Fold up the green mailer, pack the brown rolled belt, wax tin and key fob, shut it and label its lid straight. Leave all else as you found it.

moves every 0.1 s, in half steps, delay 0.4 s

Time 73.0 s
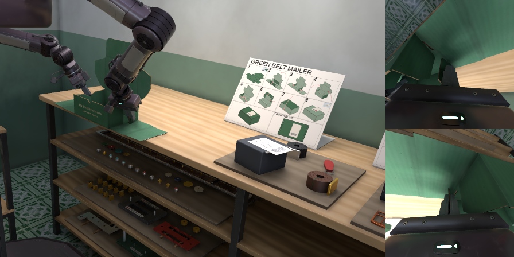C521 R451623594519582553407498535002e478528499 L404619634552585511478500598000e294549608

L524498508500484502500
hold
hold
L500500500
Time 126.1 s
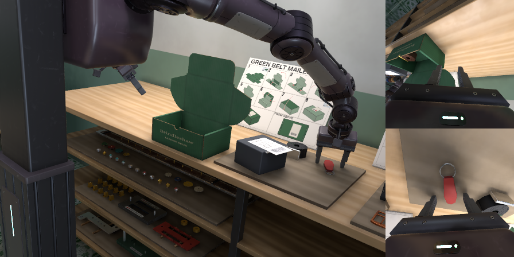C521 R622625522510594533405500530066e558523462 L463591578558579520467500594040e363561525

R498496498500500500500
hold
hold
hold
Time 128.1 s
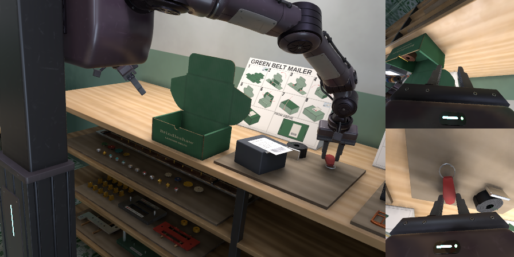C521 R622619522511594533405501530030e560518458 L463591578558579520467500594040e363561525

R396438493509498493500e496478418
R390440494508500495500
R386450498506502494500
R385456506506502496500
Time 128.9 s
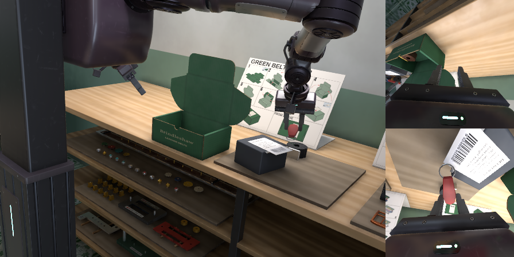C521 R584595519521588542405508531030e563506420 L463591578558579520467500594040e363561525

R390504550498508504500e509512605
R396510559496510506500e501518624
R401516567495510508500e489522632
R405522572495510508500e475522635
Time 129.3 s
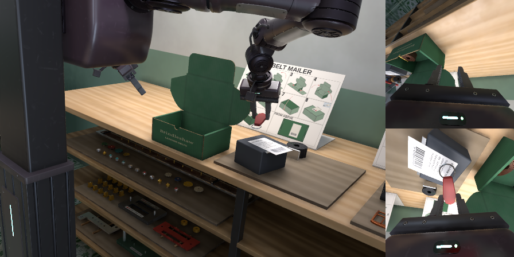C521 R558590524523588542407507536030e564506423 L463591578558579520467500594040e364561525

R408522578493510508500
R410522584493510508500
R416524588493510508500
R422528585493510508500e428520605
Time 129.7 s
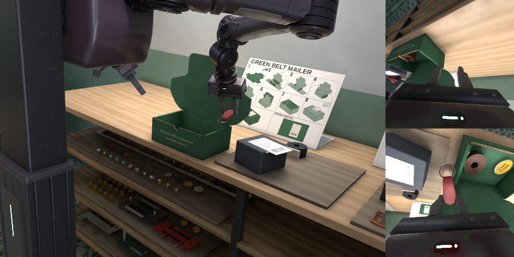C521 R536593538522590538409504542030e564510449 L463591578558579520467500594040e364561525

R442550562495508508500
R470580530
R494594506
R505588492e486538497
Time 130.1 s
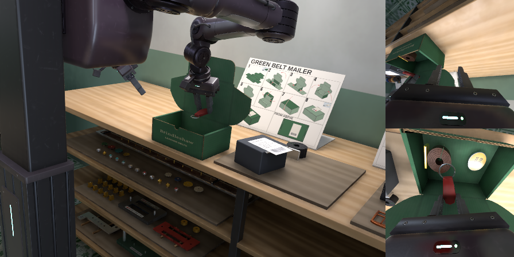C521 R517599557519593531413502549030e552516477 L462591578558579520467500594040e364562525

R507570490e488526499
R504554494
R500534496500500500510
R500514496
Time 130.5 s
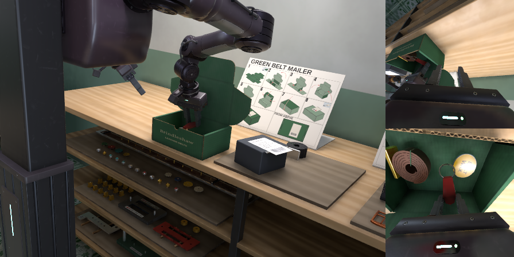C521 R511616564518594529414500552030e542524487 L462591578558579520467500594040e364562525

hold
hold
hold
hold
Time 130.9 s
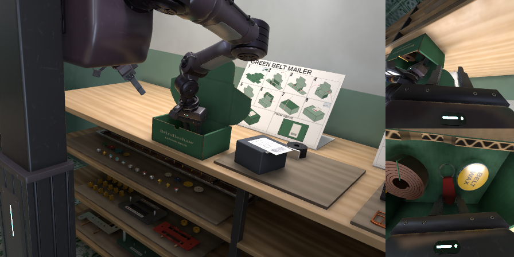C521 R511627563518594529414500552030e539529487 L462591578558579520467501594040e364561525

hold
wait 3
R502500496
hold
hold
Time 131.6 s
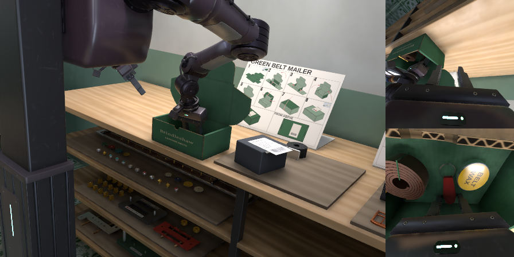C521 R512627563518594529414500552040e539529487 L462591578558579520467501594040e364561525

hold
R500466498 L510494507500512496500e494488534
R500428498 L519490515499526492500e490474563
R498398502 L521490519497530490500e491468572
R500392498502498500500 L521490517497530490500e497468566
R518416473512484501500 L521488517499530490500e508476561
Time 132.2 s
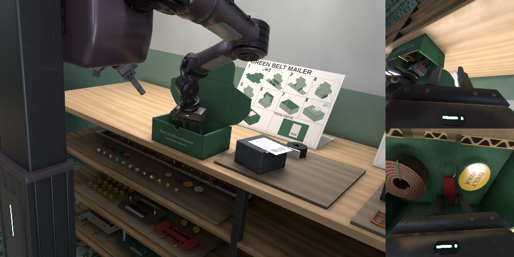C521 R512627563518594529414500552040e540529487 L462591578558579520467500594040e364561525

R540452443524468502500e586466392 L521486515499530490500e512476559
R555476424532458502500e589466350 L523488514497530490500e514472559
R558484418534456502500e570470326 L521488515497528490500e520474556
R558482422534454500500e545478319 L519490517499528488500e524476554
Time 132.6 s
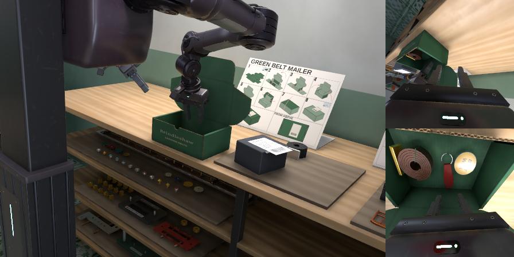C521 R512607563518594530414500551040e544520486 L467589583566575505488504599040e361555539

R557476430534450500500e518480327 L517492519499530488500e528472556
R560472438534448500500e498480350 L517492521497530488500e534470559
R564470442534450498500e486482381 L517492519497530490500e540472557
R568470451532448498500 L517492519497528490500e546474553
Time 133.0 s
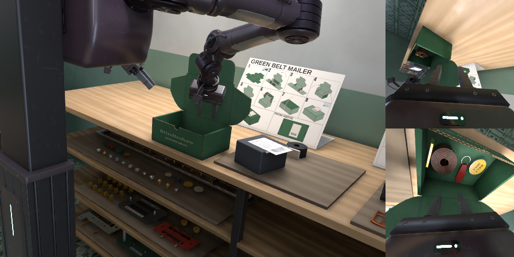C521 R523600549505585552403491524040e562513455 L472587587571569488511506599040e364550551

R567468459528446498500 L519492519497528488500e553472550
R568466471526446500500 L519492519499530486500e563472548
R566468481522444502500 L517492519499530488500e571472547
R562468500518446503500 L517492517499528488500e575468545
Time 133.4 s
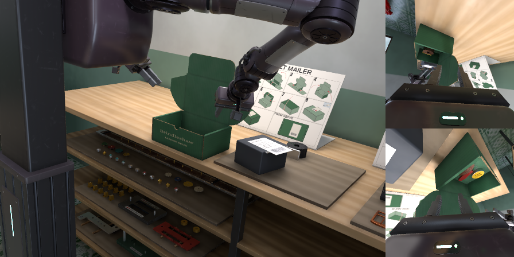C521 R536594535482569570402490484040e563508422 L476586592572562470534506594040e370543563

R557470518514448505500 L517492515499526488500e577454545
R537478521508462505500 L509492513499518492500e560454532
R513488509 L499494508
R496494498500496500500
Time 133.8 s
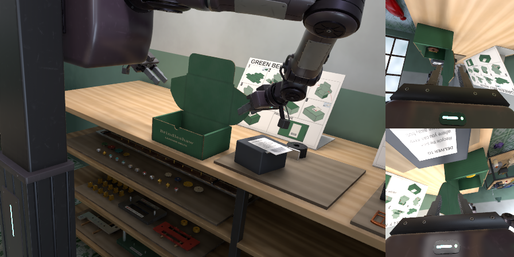C521 R552588528453556569417498445040e562505418 L480584596569555453554503584040e383537574

hold
R496498496 L498498494
hold
hold
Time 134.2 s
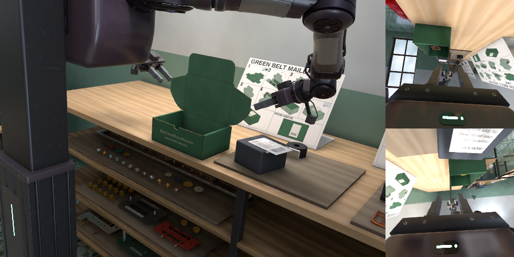C521 R561584532434550557434500424040e565504433 L483583600566550443565500576040e394529580

R500502502
hold
hold
R498498498
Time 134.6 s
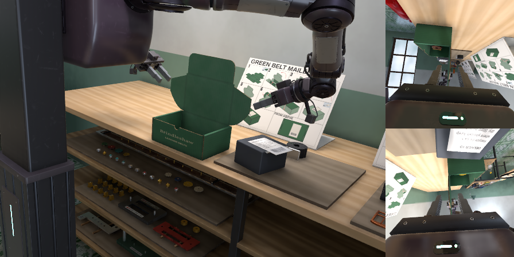C521 R560583531434550556435500424040e565504433 L482583599566550444565500576040e394529580

hold
R496502502 L502500494
R479514517 L522514477e508502501
R458528533498502502500 L543530457498500502500e510504501
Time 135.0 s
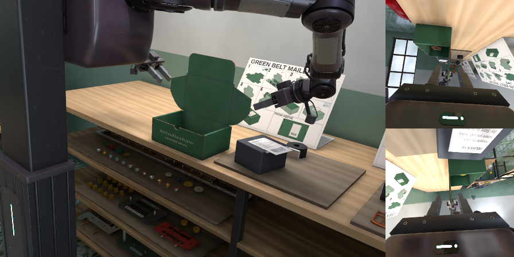C521 R560584532434550556435500424040e565504433 L482583599566550444565500576040e394530580

R451532539 L547534453e512506499
R458528533 L541530461e514510497
R473516518 L522518473
L505506488
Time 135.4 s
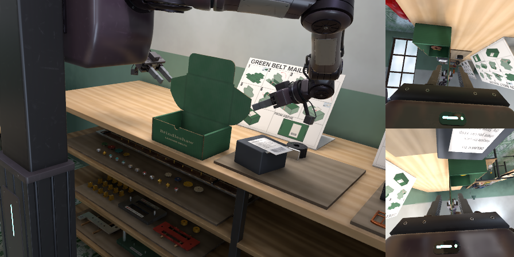C521 R559585534434550556435500424040e565505435 L484584598566550444565500576040e394530580

R498498498
R500498498500500500460 L498496498500500500460
L498498498
R498498500
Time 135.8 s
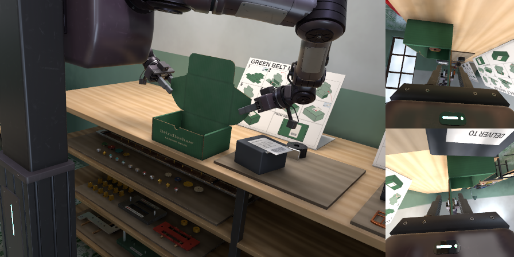C521 R550591541434550556434498425040e565510439 L493591590565550443565502576040e395532579

hold
hold
hold
hold
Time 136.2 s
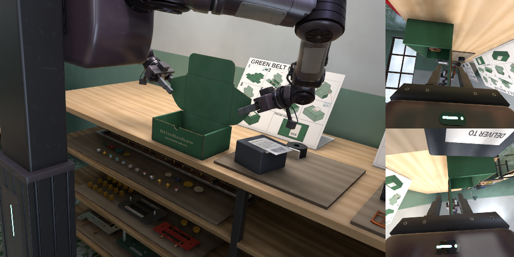C521 R550591541434550556434498425040e565510440 L493591590565550443565502576033e395532579

hold
hold
hold
hold
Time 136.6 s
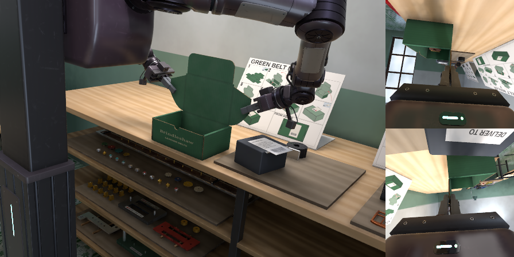C521 R550591541434550556434498425003e565510440 L493591590565550443565502576002e395532579

hold
R498496496 L498496496
R498494496 L496496496
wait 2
R493498491500522498500 L493500487500478500500
R485500485500544498500 L487502481502456500500
R475496480502554498500 L482498473502446500500
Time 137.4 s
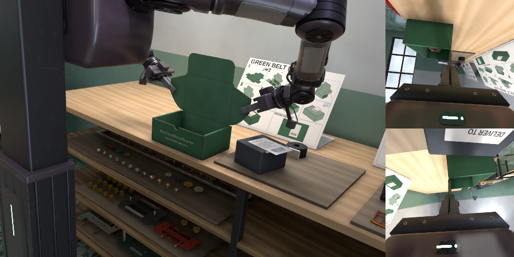C521 R550591541434550556434498425002e565510439 L493591590565550443565502576002e395532579

R475496484502556498500 L486498473502444500500
R479498490504554498500 L492500475502444498500
R480500495504554498500 L496502478502444498500
R478500496506554498500e491512479 L500502476502444496500e452492467
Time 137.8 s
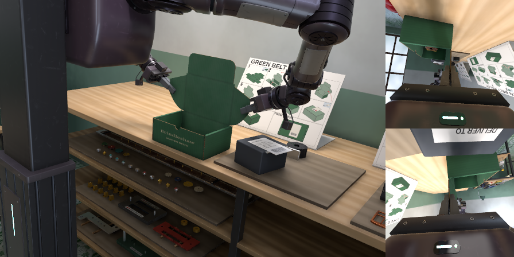C521 R549591540445551566423499436002e564511430 L492591588573550454552501585002e382535574

R476500496506554498500 L500500474504446496500e470506468
R474500498508554497500 L500502472504446494500e483530461
R472502500508554497500 L500502472503446492500
R474502502510552497500 L504504472503446492500
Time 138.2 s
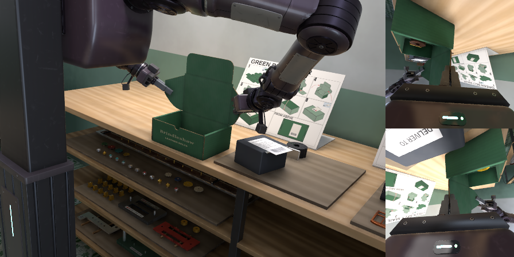C521 R544591536478550584404501474002e561513415 L490591583586550490512499599002e362534563

R476504504510552497500 L506504474503446490500
R475504508512552497500e460618579 L508506474503446488500
R475504508512550497500e426640577 L508508476503448488500
R478506504512542499500e416622558 L506506478503458490500
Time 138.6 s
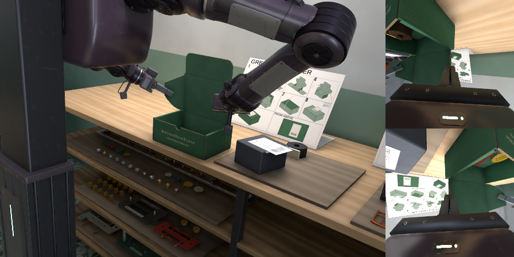C521 R539591536516546587401503517002e560520417 L490591578584546528470497595002e357539554

R482504503510530499500e419592534 L505504484501470492500
R483500507508524499500e404586501 L505504488501474492500
R485500507508524499500e379588480 L505504488501474492500
R488506495515516491500e398560465 L499508486511486489500
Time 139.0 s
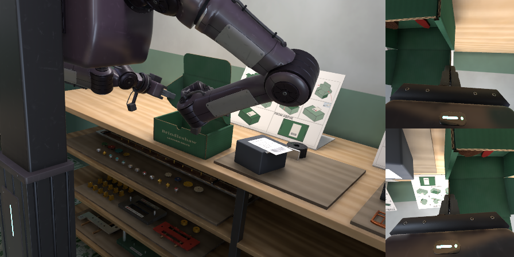C521 R534592537551540577416502554002e551545433 L491592573568539562433498575002e368562533

R489512485521500479500e441526454 L489514485521500481500
R489518483526490472500e463512453 L483520487530508478500
R491520483526490470500e462512463 L483524487532510478500
R491522485524492470500e456514477 L485526489531508480500
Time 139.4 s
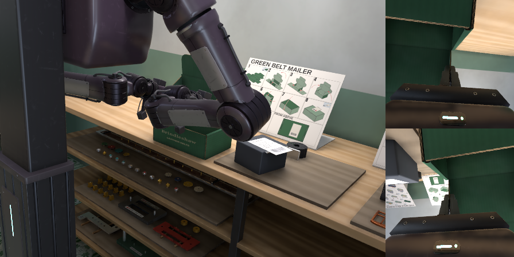C521 R531593538567535566430498572002e529565435 L493593570555535576419502558002e380571520

R493522485524492472500e451514489 L485526491531508480500
R493516489517494479500e462510495 L488518493523506486500
hold
hold
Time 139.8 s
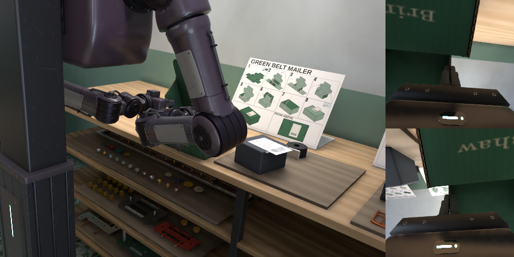C521 R529597535568510573427497569002e518569425 L490597568561510578421502562002e377570520

hold
R498498498500500498516
hold
hold
